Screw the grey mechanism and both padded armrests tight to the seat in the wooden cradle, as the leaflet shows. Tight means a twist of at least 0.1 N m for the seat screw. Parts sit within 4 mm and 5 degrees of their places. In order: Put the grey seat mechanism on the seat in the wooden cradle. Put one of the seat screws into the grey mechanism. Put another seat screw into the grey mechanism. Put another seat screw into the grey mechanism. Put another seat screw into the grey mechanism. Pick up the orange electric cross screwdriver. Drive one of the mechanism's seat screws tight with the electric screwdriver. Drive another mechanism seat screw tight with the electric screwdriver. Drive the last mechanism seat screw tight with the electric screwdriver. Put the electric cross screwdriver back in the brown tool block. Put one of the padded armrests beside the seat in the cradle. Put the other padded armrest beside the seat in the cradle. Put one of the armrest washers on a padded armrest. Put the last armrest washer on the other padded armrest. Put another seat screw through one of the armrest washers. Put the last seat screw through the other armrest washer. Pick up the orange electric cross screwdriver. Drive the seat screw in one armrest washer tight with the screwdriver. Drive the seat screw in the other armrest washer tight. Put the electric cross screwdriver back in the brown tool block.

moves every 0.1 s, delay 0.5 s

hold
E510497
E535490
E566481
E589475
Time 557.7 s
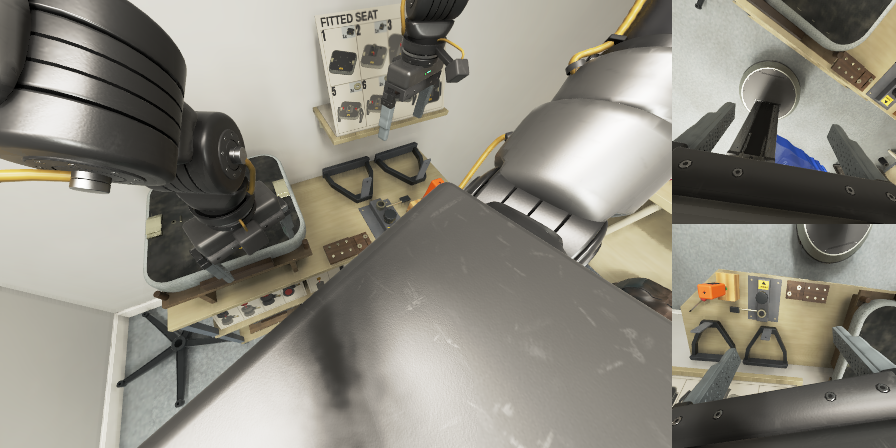C558 R536578364500600500426500433110e590489337 L467591292500600500574500567110e426485258 E458558

E593474
E575479
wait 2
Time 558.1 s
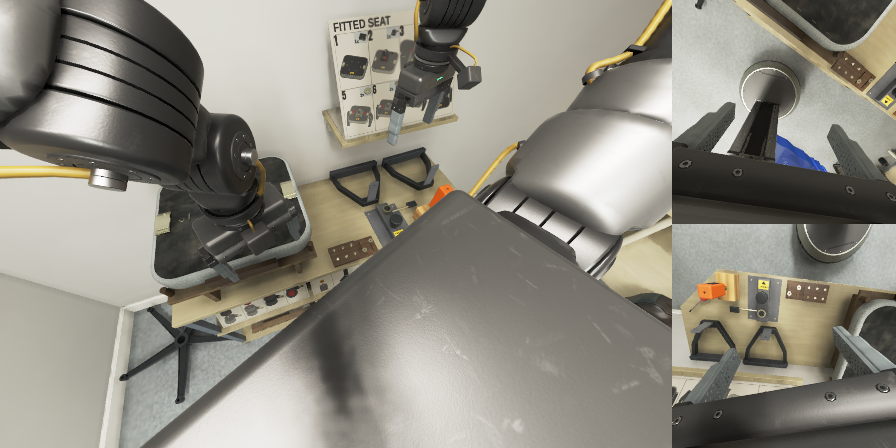C557 R545578361500600500421500438110e597489330 L472591294500600500579500562110e428485263 E462556

hold
hold
hold
hold
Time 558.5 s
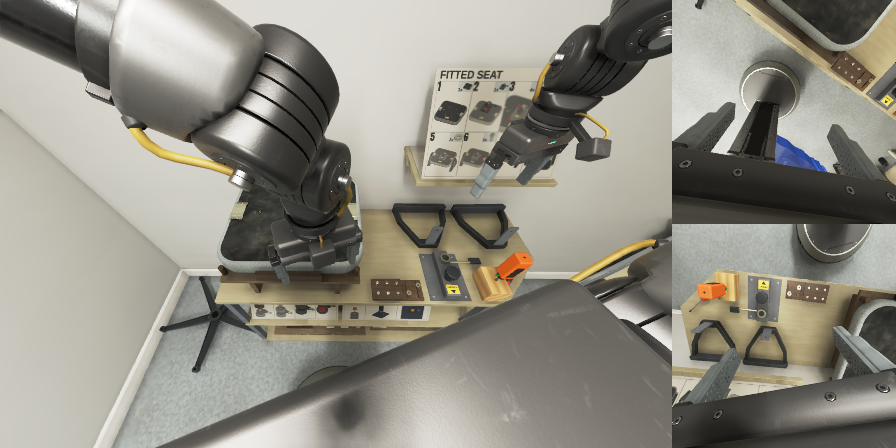C551 R587580335500600500405500470110e625491289 L494593298500600500595500530110e443487285 E482551

hold
R500502500 L500502500
R500507500e500508500 L500507500e500508500
R500516500e500516500 L500516500e500516500
R500524500e500523501 L500524500e500524501
R500528500e501526502 L500529500e501526503
R499527500e501525502 L499527500e501525502
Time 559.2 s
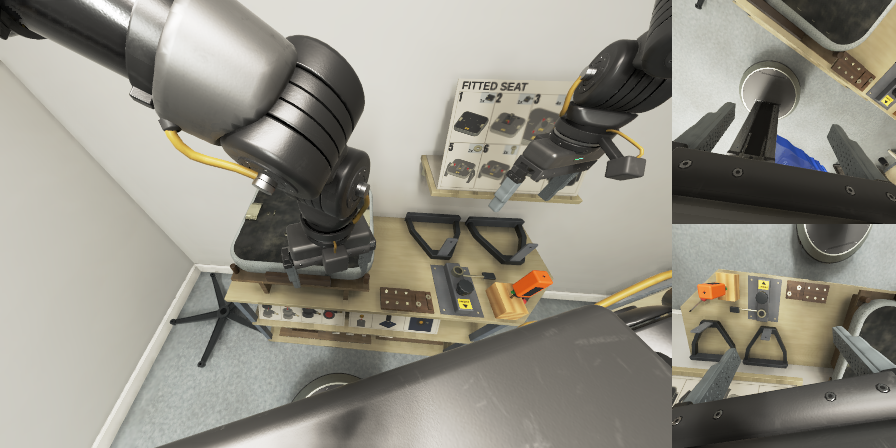C550 R592580331500600500403500474110e628491283 L497593298500600500597500526110e445487288 E485550

R499523500e500523500 L499523500e500523500
R500521500e500522499 L500520499e499521499
R500516499e499520497 L500517499e499519497
R500509499e499513497 Le499512496
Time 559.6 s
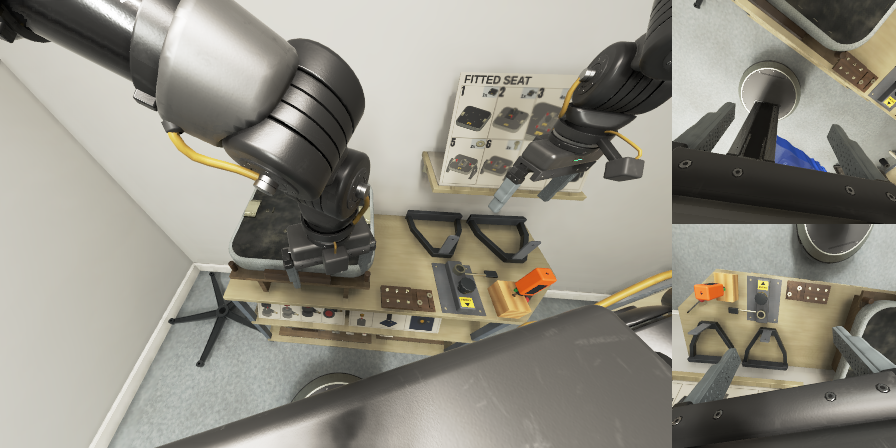C550 R592581331500600500403500474110e628491283 L498594298500600500597500526110e445487288 E485550

hold
hold
hold
hold
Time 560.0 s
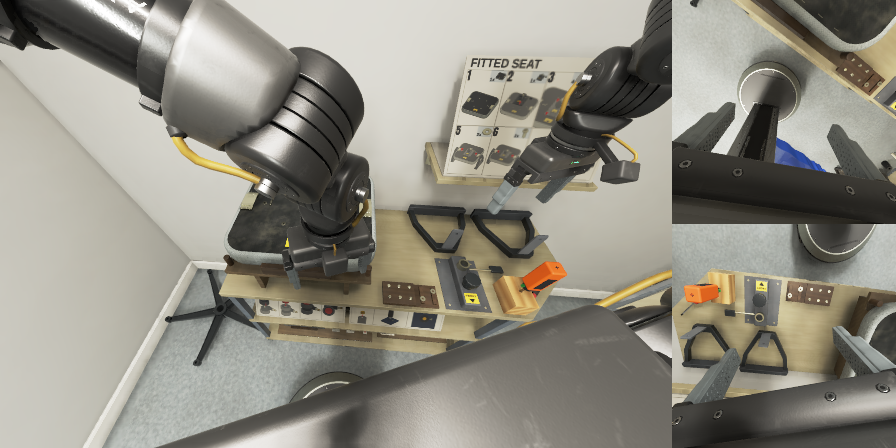C550 R592582331500600500403500474110e628492283 L497594298500600500597500526110e445488288 E485550

hold
B500500496
B500500484
B500500466
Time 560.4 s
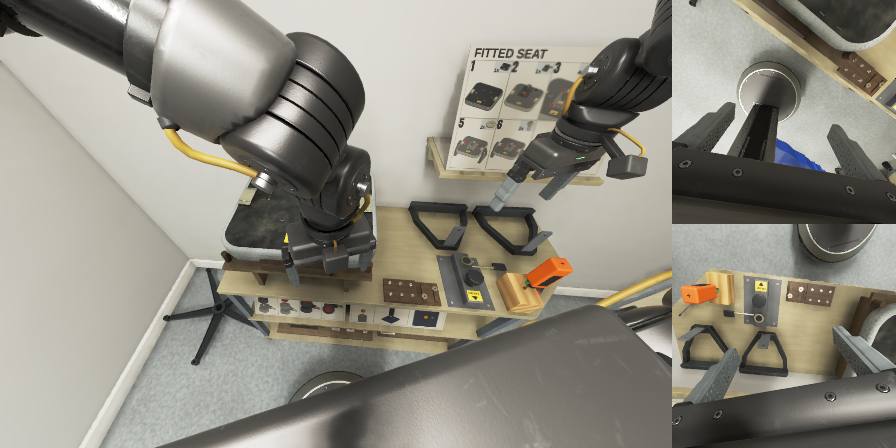C550 R592580331500600500403500474110e628491283 L498593298500600500597500526110e445487287 E485550

B500500449
R503501498 L503500499 B500500439
B500500434
B500500439
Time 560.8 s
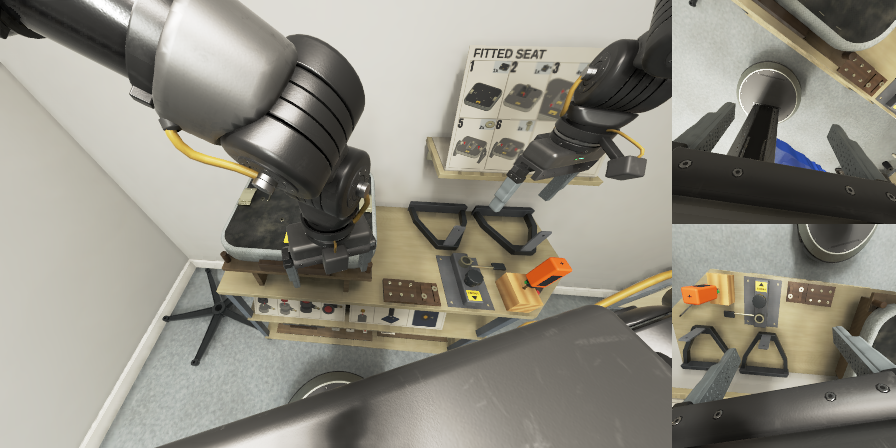C550 R592580331500600500403500474110e628491283 L498593298500600500597500526110e445487287 E485550

B500500450
B500500466
R497499501 B501500485
R497499502 L497500500 B510500497
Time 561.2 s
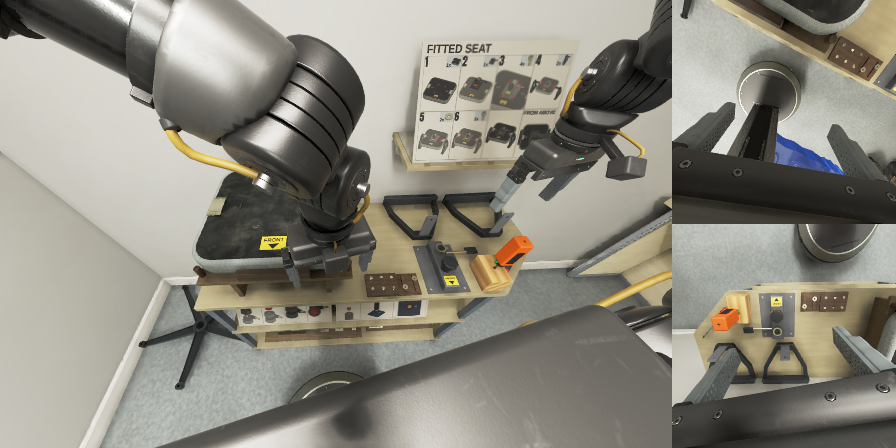C550 R592580331500600500403500474110e626491286 L498593298500600500597500526110e444487286 E485550

B525500501
L498501504 B539500500
B545500500
B541500500
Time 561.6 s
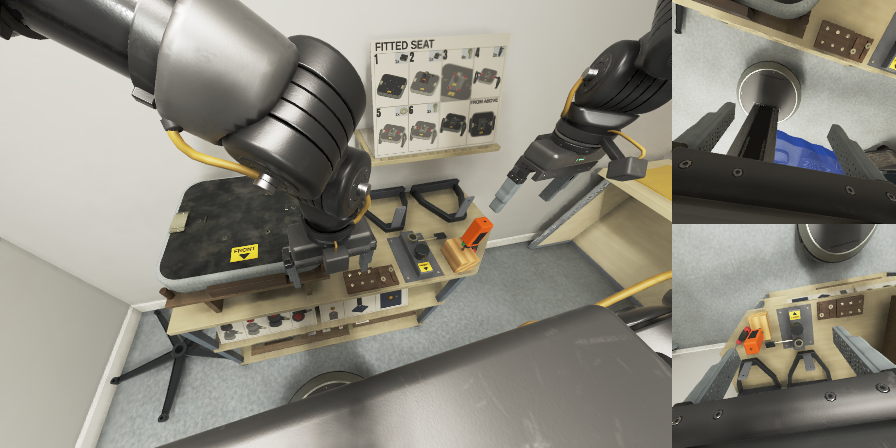C550 R592580331500600500403500474110e627491283 L498593298500600500597500526110e445487287 E485550

B528500500
B512500500
hold
hold
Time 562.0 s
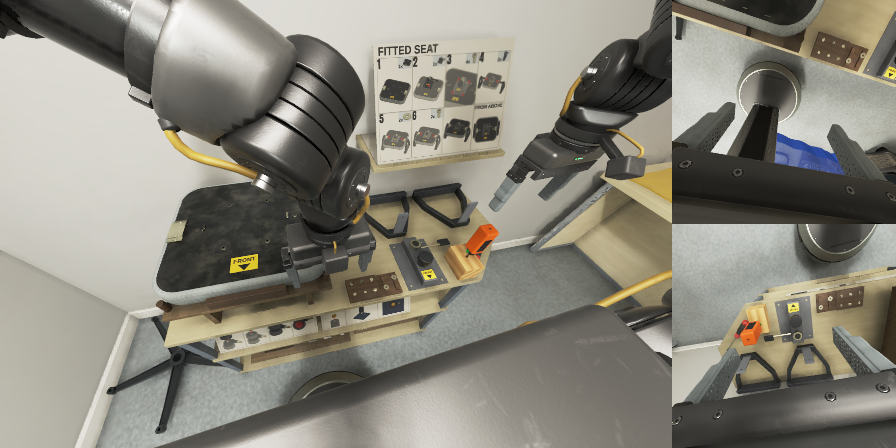C550 R592580332500600501403500474110e628491282 L497593299500600501597500526110e446487286 E485550

hold
R499502504
hold
hold
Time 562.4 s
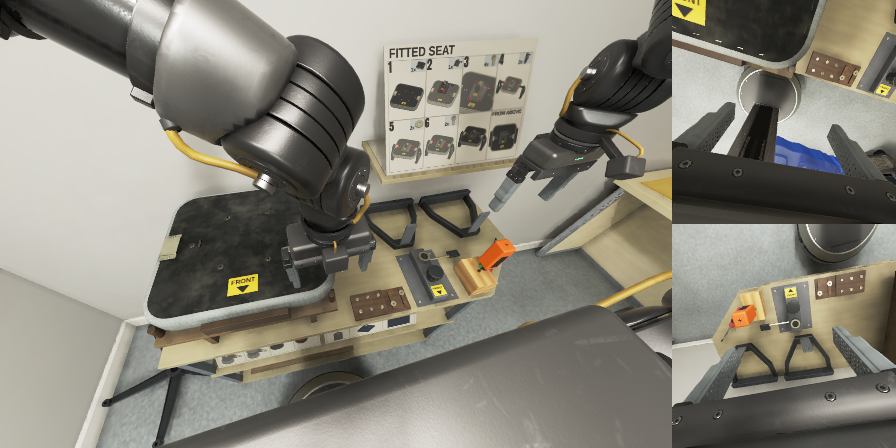C551 R592581330500600499403500474110e628491280 L498593298500600499597500526110e446487285 E485550

hold
hold
hold
hold
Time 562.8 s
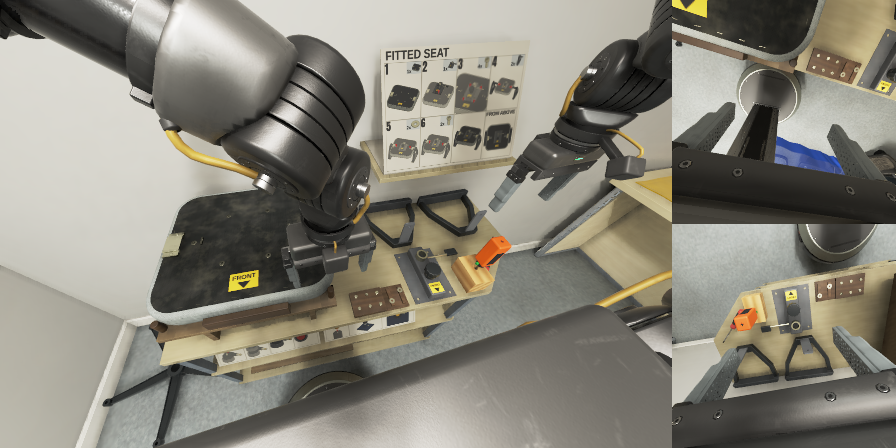C550 R592580331500600500403500474110e628491283 L498593298500600500597500526110e445487288 E485550

hold
hold
R502500498500499500500
R505500496501498501500
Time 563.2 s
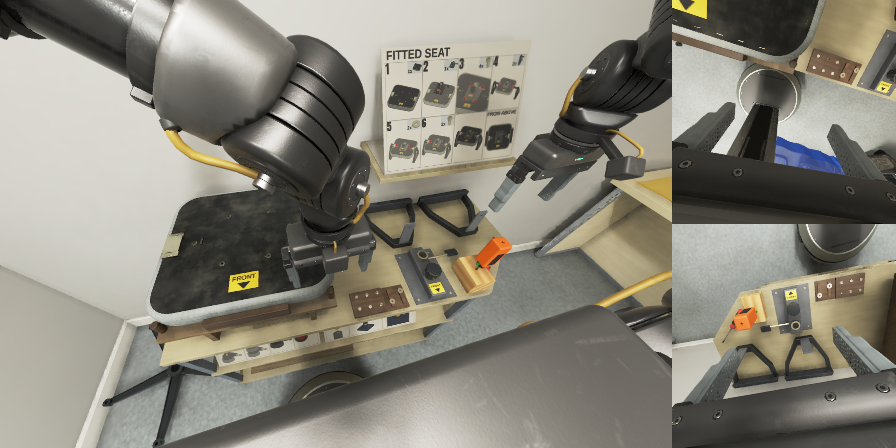C550 R592580331500600500403500474110e628491284 L497593299500600500597500526110e445487288 E485550

R508501496501498502500
R510502497501497502500e510506489
R512503497501496502500e510506487
R513504495502495503500e512508485
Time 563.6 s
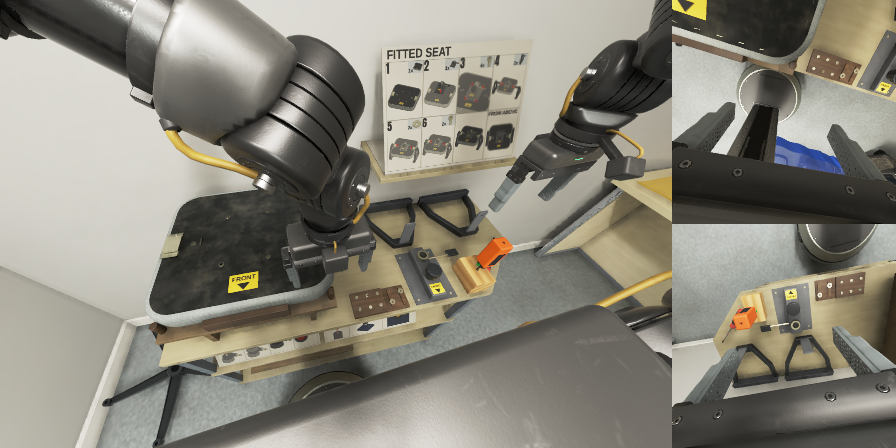C550 R592580331500600500403500474110e628491282 L498593298500600500597500526110e445487287 E485550

R513505493502494503500
R514507491502493504500
R514509491502492504500
R513512491502490505500
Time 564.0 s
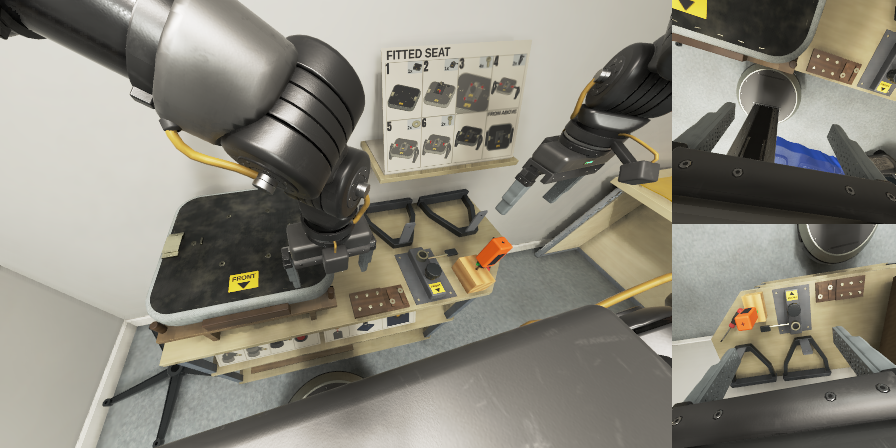C550 R595581330498600501404498471110e631493280 L498593298500600500597500526110e445487288 E485550

R511514491503488505500
R509517490503487506500
R506519490503486506500
R502521490503484507500e517532488
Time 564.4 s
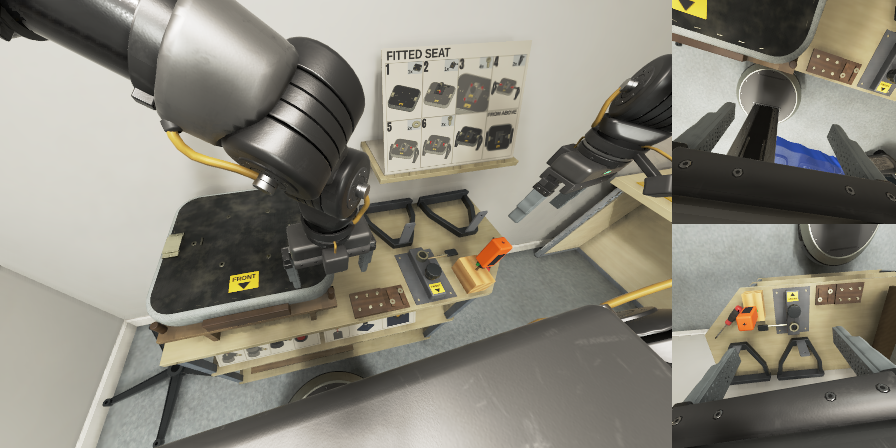C550 R600583327492600503408494462110e637498274 L498593298500600500597500526110e445487288 E485550

R498523492504481507500e517537491
R494525493505479507500e516540494
R491526494505477507500e513539499
R486525496506476507500e511539503
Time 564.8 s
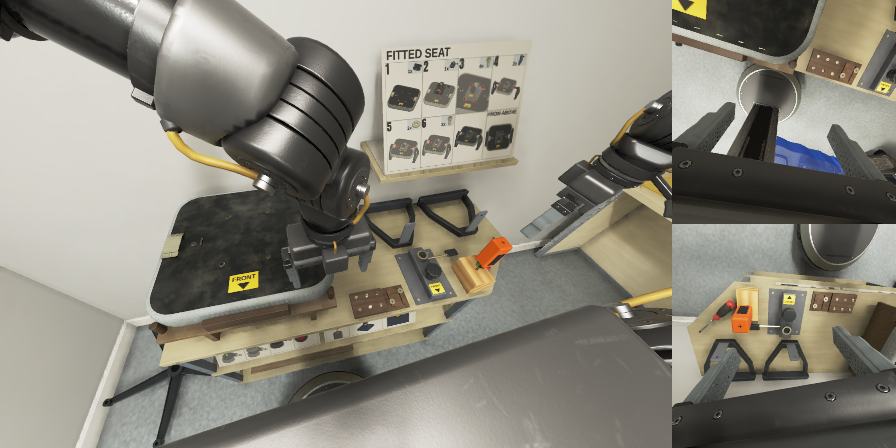C550 R605589324484599505415489448110e644508267 L498593298500600500597500526110e445487288 E485550

R482524498507474507500e508540508
R478524499507472506500e507537512
R475523500508470505500e505537517
R473520501509469505500e502533520
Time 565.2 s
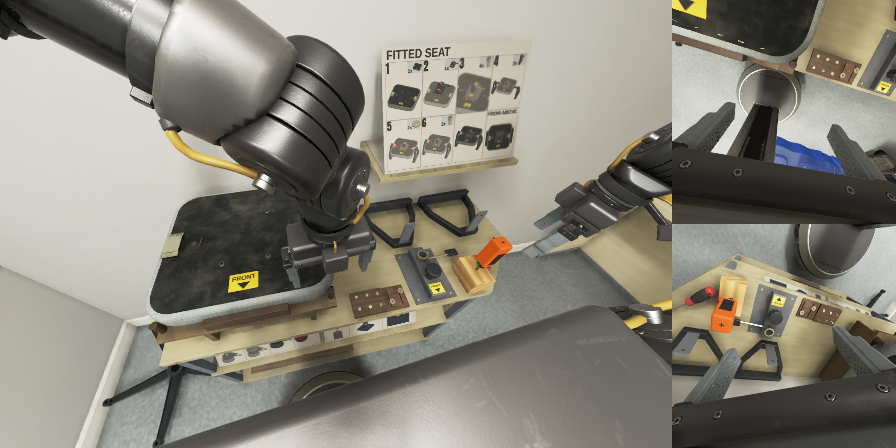C550 R604598321473596505433485427110e650521263 L497593298500600500597500526110e445487288 E485550

R472517502510467505500e499528523
R473515503510466503500e497524528
R474513503511466502500e494519530
R475510504511466501500e492514531
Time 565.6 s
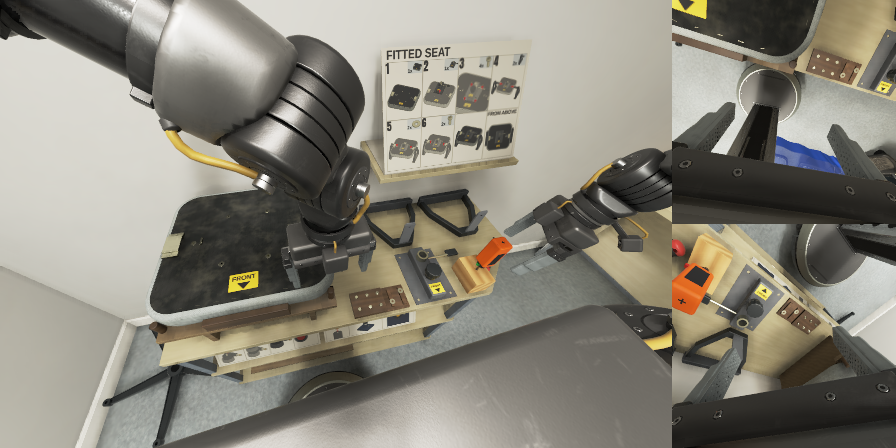C550 R596608320463593502465488407110e654536265 L498593298500600500597500526110e445487288 E485550

R478508505512466500500
R481506505512466499500
R484503506512466498500e489504529
R487502506511467497500e488493529 Le501499501
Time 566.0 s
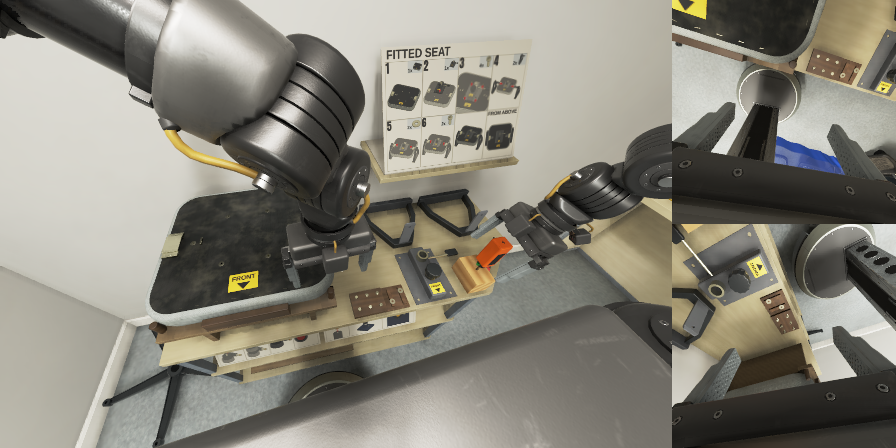C550 R586614321458591496510500400110e654547274 L498592298500600500597500526110e445486288 E485550

R491500507511468496500e488486526
R495498508511467495500e488481525
R499495508512466493500e487479524
R502495508510470493500e487478520
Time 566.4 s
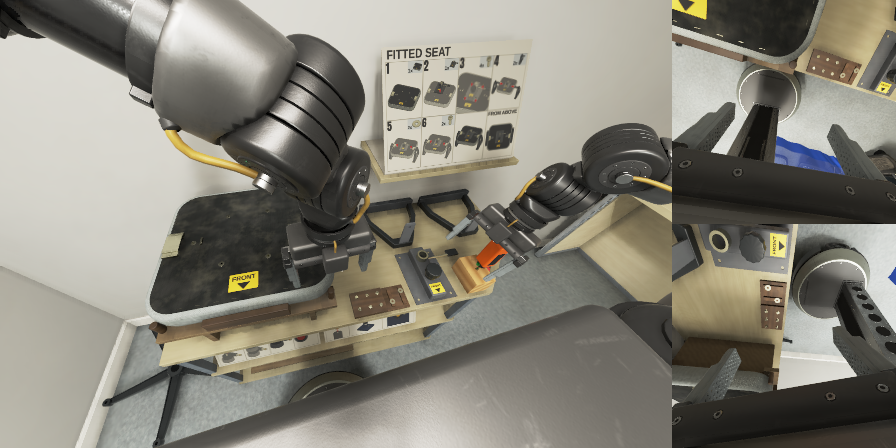C550 R578618323461592492553515417110e651552286 L498593298500600500597500526110e445487287 E485550

R504495507508474493500e489479516
R507494508508477493500e488480513
R509492508507479492500e491481511
R510492507506481492500e492479508
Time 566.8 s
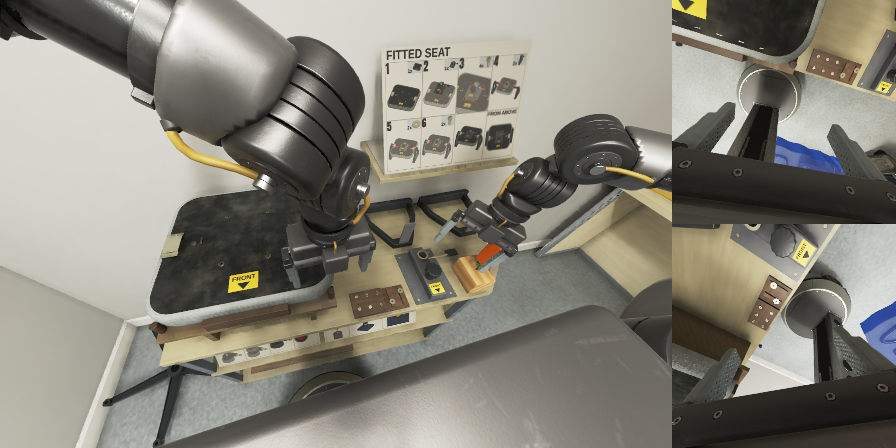C550 R575618325470595490583521449110e646549296 L497593298500600500597500526110e445487288 E485550

R510492507505483493500e491478506
R510492506504485493500e494481504
R510492506504487494500e493484503
R509493505503489494500e495487503
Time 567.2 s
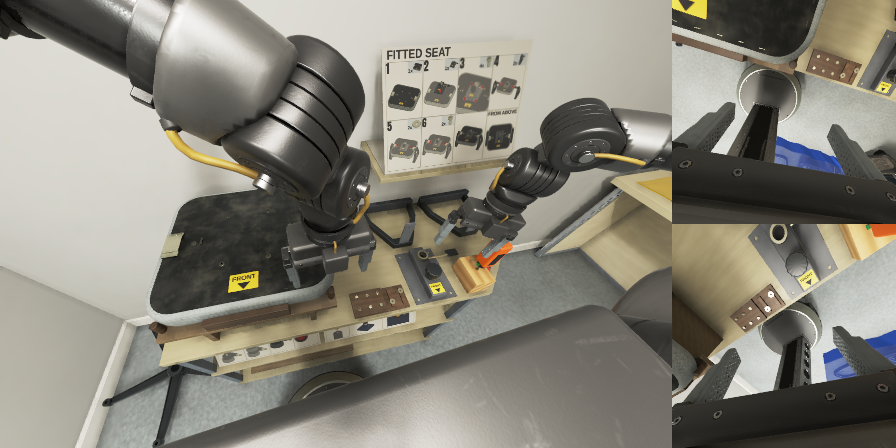C550 R577616328482598493597516483110e642541303 L498593298500600500597500526110e445487287 E485550

R508494504502491496500e496487500
R506495503502493496500
R504496502502495497500
R502498501501497498500
